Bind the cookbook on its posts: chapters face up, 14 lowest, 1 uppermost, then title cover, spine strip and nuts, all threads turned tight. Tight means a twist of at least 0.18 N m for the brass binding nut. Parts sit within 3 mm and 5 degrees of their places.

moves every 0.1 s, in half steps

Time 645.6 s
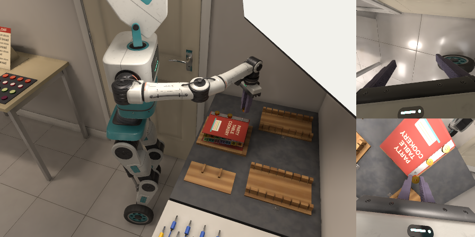C541 R585723517500600500463500593023e522660476 L396868619466594502594534496128e428729620

R499546498
R497550499
R497544499
R500530500
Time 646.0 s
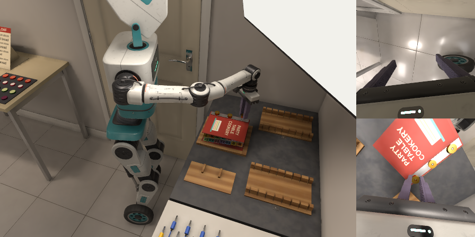C541 R585733516500600500463500593023e522666475 L396868619466594502594534496128e428729620

R500520500
R500518500
R500514500
hold
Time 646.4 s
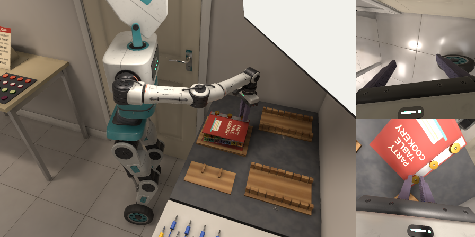C541 R585736516500600500463500593023e522667475 L396868619466594502594534496128e428729620

hold
R500504500500548500500
R501504502500598500500
R501504502500618500500
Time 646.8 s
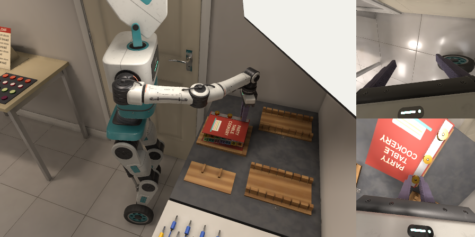C541 R585736516500600500498500600023e522668476 L396868619466594502594534496128e428729620

R501504502500620500500
R502504504500618500500
R502504504500618500500
R502504504500620500500
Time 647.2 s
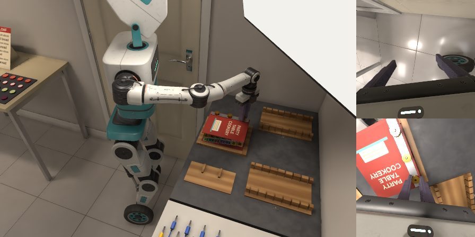C541 R585736516500600500576500564023e522668476 L396868619466594503594534496128e428729620

R503502505500620500500
R504502504500618500500
R504502504502618499500
R504502504501620497500
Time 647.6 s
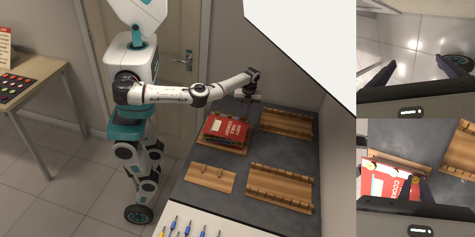C541 R585736516499600500595500470023e522668477 L396868619466594502594534496128e428729620

R506502504501620497500
R506502504501620497500
R505502502501620497500
R507502501501618497500
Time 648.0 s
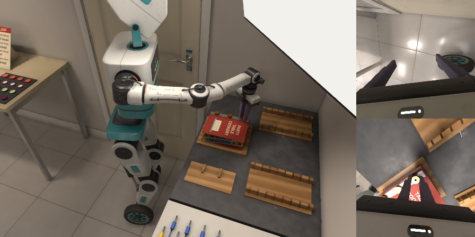C541 R585736516499600500536500407023e522668477 L396868619466594502594534496128e428729620

R507502501499618498500
R507502501499620498500
R506502499499620498500
R506502499499620498500
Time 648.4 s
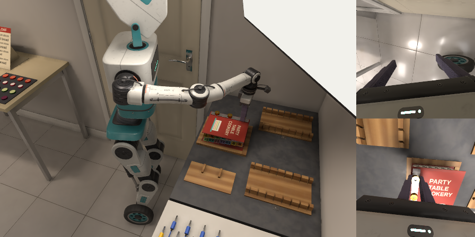C541 R585736516499600500450500413023e522669477 L396868619466594502594534496128e428729620

R505502497499620498500e499510498
R504502498499620498500
R504502498499620498500
R504502498497620499500
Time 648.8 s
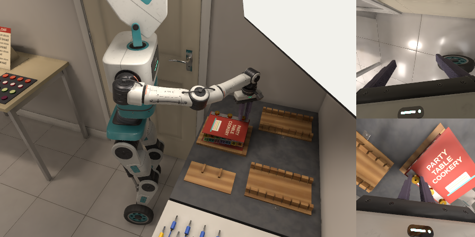C541 R585736516500600501401500485023e521671476 L396868619466594503594534496128e428729619

R502502499497620499500
R502502499500618500500
R502502499500610500510
R502502499500572500508
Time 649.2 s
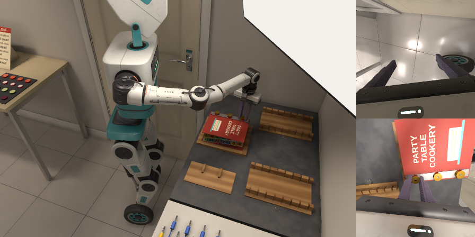C541 R585736516500600500418500557023e521671477 L396868619466594502594534496128e428729619

R502502499500530500500
hold
hold
hold
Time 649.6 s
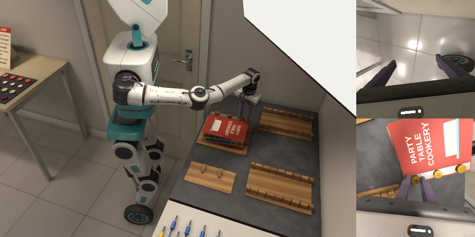C541 R585737516500600500426500567031e521671477 L396868619466594502594534496128e428729619

hold
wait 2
R500500500500450500500
R501500502500400500500
R503500501500384500500
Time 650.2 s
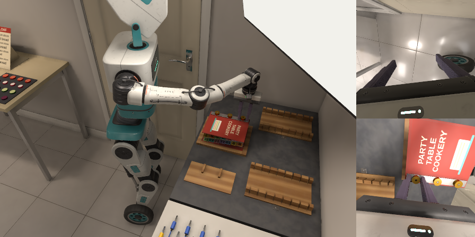C541 R585737516500600500403500525031e521671477 L396868619466594502594534496128e428729619

R501500502500382500500
R501500502500382500500
R500500500500382500500
R500500500500382500500
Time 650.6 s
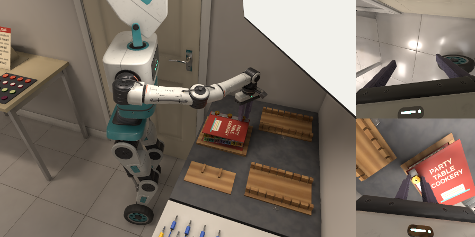C541 R585737517500600500414500450031e521670477 L396868619466594502594534496128e428729619

R500500500500382500500
R500498500502382499500
R500500500502382499500
R500500500500382500500
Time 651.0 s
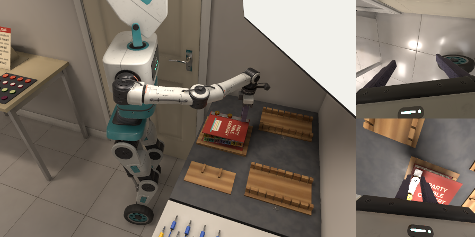C541 R585737516500600500496500400031e522669476 L396868619466594503594534496128e428729619

R501500502500382500500
R500500500500382500500
R500500500500382500500
R500500500500382500500
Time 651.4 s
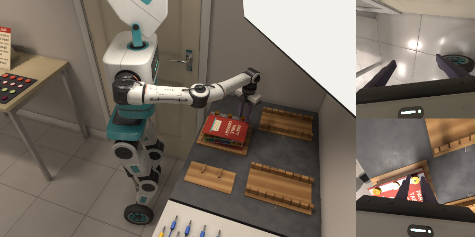C541 R585737517500600500568500427031e522668476 L396868619466594502594534496128e428729619

R500500500500382500500
R500500500500382500500
R500500500500382500500
R500500500500382500500
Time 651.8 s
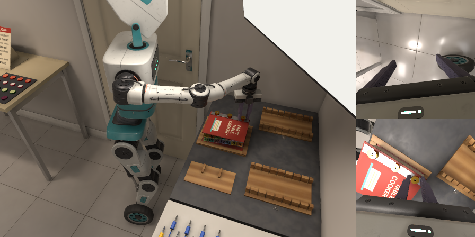C541 R585737517500600500600500507031e522668476 L396868619466594502594534496128e428729619

R500500500500382500500
R500500500500382500500
R500500500500382500500
R500500500500382500500
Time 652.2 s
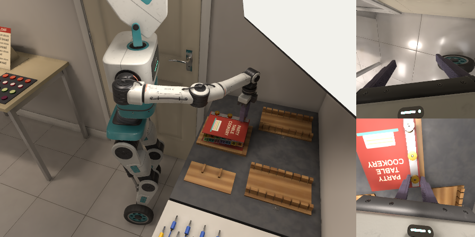C541 R585737517500600500547500588031e522667476 L396868619466594502594534496128e428729619

R500500500500382500500
R500500500498382501500
R500500500498390501469
R500500500500428500500
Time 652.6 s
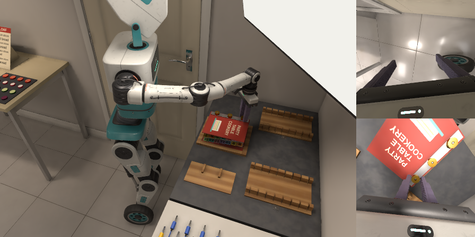C541 R585737517500600500473500596031e522666477 L396868619466594502594534496128e428729619

R500500500500472500500
R500500500500494500500
R500500500
hold
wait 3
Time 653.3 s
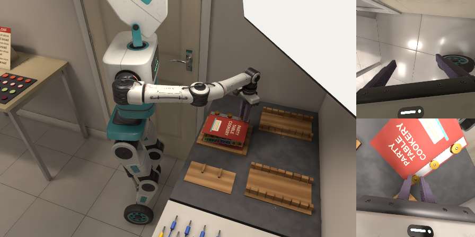C541 R585737517500600500461500592025e522666477 L396868619466594502594534496128e428729619

R500500500500550500500e500506500
R500500500500600500500
R500500500500616500500
R500500500500618500500
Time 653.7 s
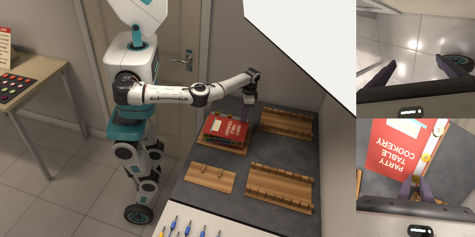C541 R585737516500600500519500598025e522667476 L396868619466594502594534496128e427729620

R499500503500618500500
R499500503500618500500
R499500503500618500500
R502500504500618500500
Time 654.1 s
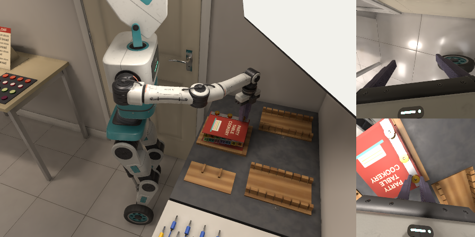C541 R585737516500600500589500546025e522668476 L396868619466594503594534496128e427729620

R502500504500618500500
R502500504500618500500
R503500505500618500500
R504500504501618497500e501510502
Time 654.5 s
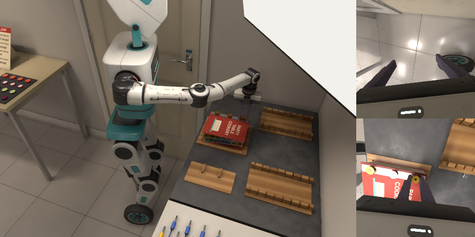C541 R585737516499600499592501460025e522668477 L396868619466594503594534496128e427729620

R504500504501618497500
R506500504501618497500
R506500504501620497500
R506500504501620497500
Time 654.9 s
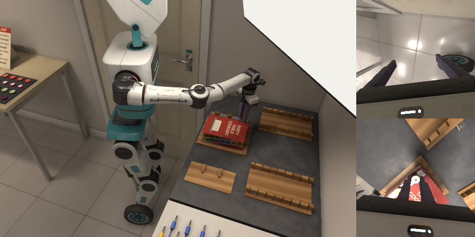C541 R584737516499600500526500403025e521669477 L396868619466594502594534496128e427729620

R505500502499618498500
R507498501499618498500
R507498501499618498500
R506498499499618498500
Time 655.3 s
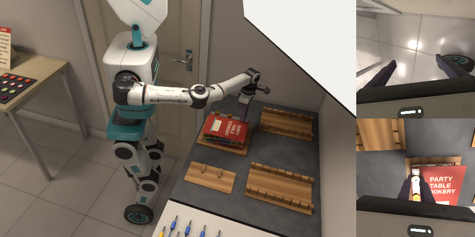C541 R585737517499600500450500413025e521670477 L396868619466594502594534496128e427729620

R503498501499618498500
R503498501499618498500
R504498503499618498500
R504498503499618498500
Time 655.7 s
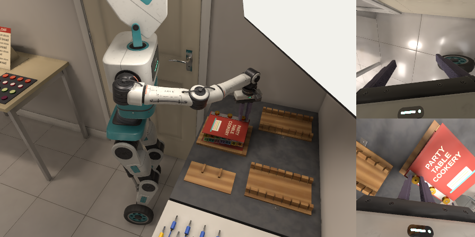C541 R585737516499600500400499496023e521670477 L396868619466594502594534496128e427729620

R504498503499618498500
R504498503499610498510
R504498503500572500508
R504498503502528499500
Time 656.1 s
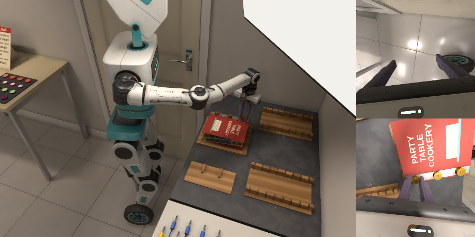C541 R585737516499600500422500562023e521671477 L396868619466594503594534496128e427729620

R504498503501506497500
R502500499
hold
hold
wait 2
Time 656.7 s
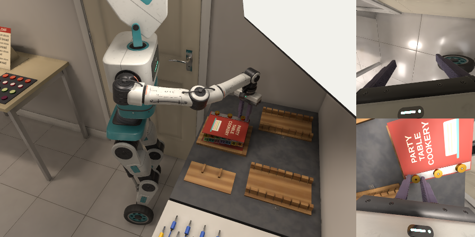C541 R585737517500600500426500567031e521671477 L396868619466594502594534496128e427729620

R500500500500450500500
R500500500500400500500
R500500500500384500500
R500500500500382500500
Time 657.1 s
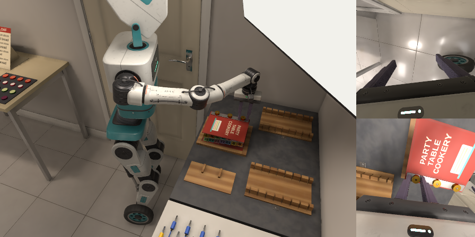C541 R585737517500600500401500515031e521670477 L396868619466594502594534496128e427729620

R502498499500382500500
R500500500500382500500
R498500501500382500500
R500500500500382500500
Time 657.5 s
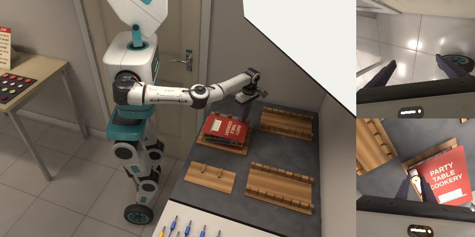C541 R585737517500600500427500432031e522669477 L396868619466594502594534496128e427729620

R500500500500382500500
R501500502500382500500
R502500499500382500500
R500500500500382500500
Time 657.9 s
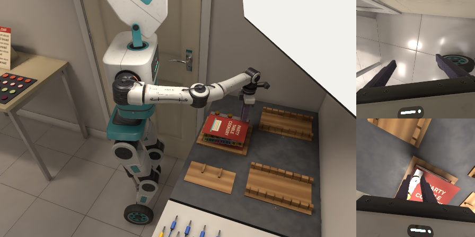C541 R585737517500600500496500400031e522668477 L396868619466594502594534496128e427729620

R500500500502382499500
R500498500502382499500
R500500500500382500500
R500500500500382500500
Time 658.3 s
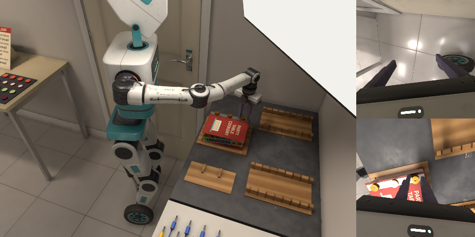C541 R585736517500600500576500435031e522668476 L396868619466594502594534496128e427729620

R500500500500382500500
R500500500500382500500
R500500500500382500500
R500500500500380500500
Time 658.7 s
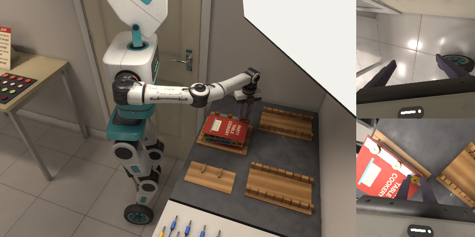C541 R585736517500600500596500529031e522667476 L396868619466594502594534496128e427729620

R500500500500380500500
R500500500500382500500
R500500500500382500500
R500500500500382500500
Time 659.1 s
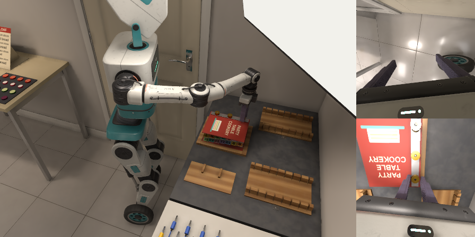C541 R585737517500600500546500589031e522667476 L396868619466594502594534496128e427729620

R500500500500382500500
R500500500500390500469
R500500500500430500500
R500500500500474500500
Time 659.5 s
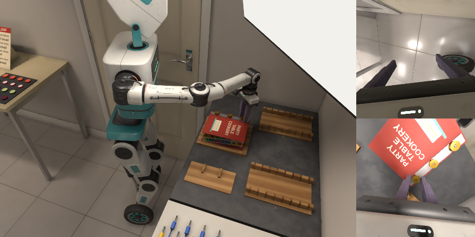C541 R585737517500600501466499594031e522666476 L396868619466594502594534496128e427729620

R500500500499494498500
hold
R500500500498500501500
hold
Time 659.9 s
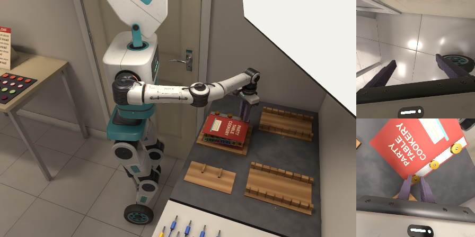C541 R585737517500600500461500592025e522666476 L396868619466594502594534496128e427729620

hold
hold
R500500500500550500500e497510499
R500500500500600500500
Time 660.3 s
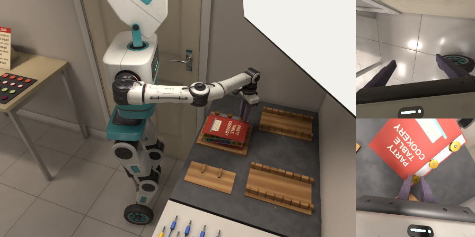C541 R585737517500600500465500594025e522667477 L396868619466594502594534496128e428729620

R500500500500616500500
R500500500500618500500
R501500502500618500500
R501500502500618500500
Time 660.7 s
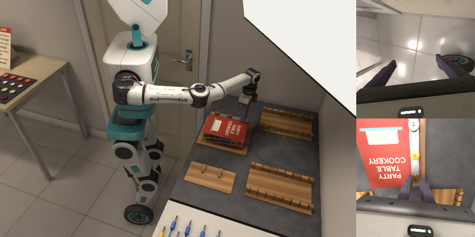C541 R585737516500600500560500580025e522668476 L396868619466594503594534496128e428729619

R501500502500618500500
R502500504500618500500
R502500504500618500500
R502500504500618500500
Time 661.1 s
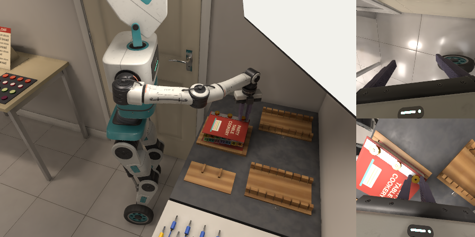C541 R585737516500600500600500504025e522668476 L396868619466594503594534496128e428729619

R502500504500618500500
R504498504499618498500
R504498504501618497500
R504498504501620497500
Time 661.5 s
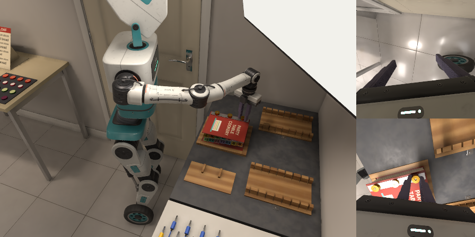C541 R585737516499600500565500424025e522669477 L396868619466594502594534496128e428730619

R506498504501620497500
R505498502501618497500
R505498502499618498500
R507498501499618498500
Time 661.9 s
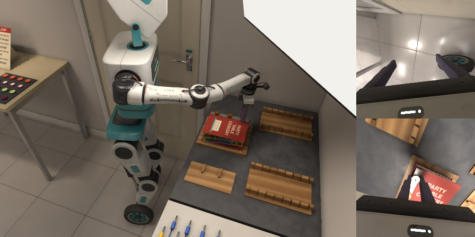C541 R584737517499600500481500402025e521669477 L396868619466594502594534496128e428729619

R507498501499618498500
R506498499499618498500
R506498499499618498500
R505498497497620499500
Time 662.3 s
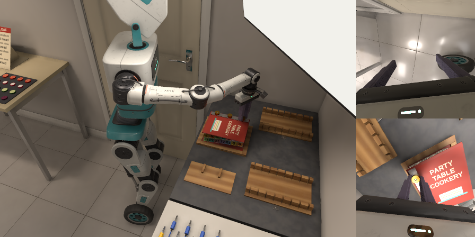C541 R585737517499600501418500443025e521670476 L396868619466594502594534496128e428729619

R505498497497620499500e498508505
R504498498497618499500
R504498498499618498500
R504498498500610500510
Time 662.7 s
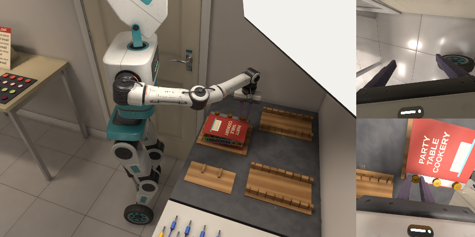C541 R585737517500600500408500540025e521671477 L396868619466594502594534496128e427729620

R502498499500570500506
R502498499499528498500
hold
hold
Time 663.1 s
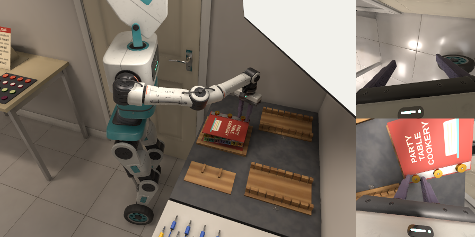C541 R585736517500600500426500567035e521671477 L396868619466594502594534496128e427729620

R499500498500500500500
hold
hold
hold
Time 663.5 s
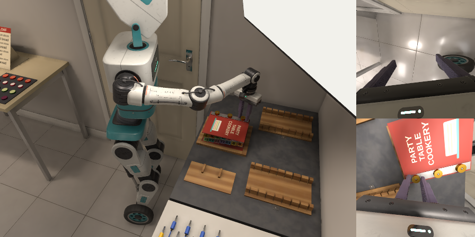C541 R585736516500600500426500567031e521671477 L396868619466594502594534496128e427729620

R500502500500450500500
R500502500500400500500
R500500500500384500500
R500498500500382500500
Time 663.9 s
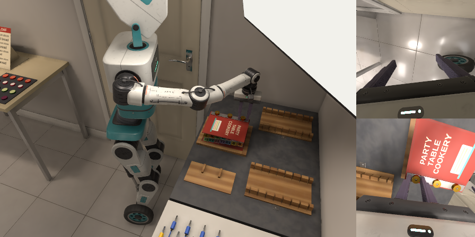C541 R585737517500600500401500515031e521671476 L396868619466594502594534496128e427729620

R500500500500382500500
R501500502500382500500
R501498502500382500500
R500498500500382500500
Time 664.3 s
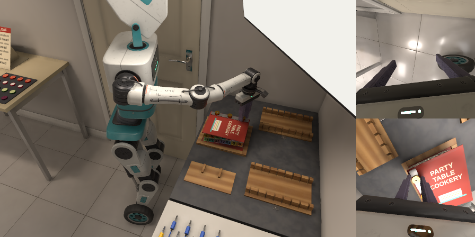C541 R585736517500600500427500432031e521670477 L396868619466594502594534496128e427729620

R500500500500382500500
R500502500500382500500
R500500500500382500500
R500500500500382500500
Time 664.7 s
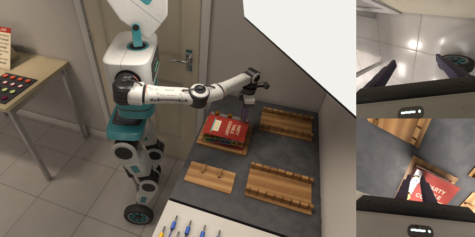C541 R585737517500600500507500400031e522669477 L396868619466594502594534496128e427729620

R500500500500382500500
R500500500502380499500
R502500499502382499500
R502500499500382500500
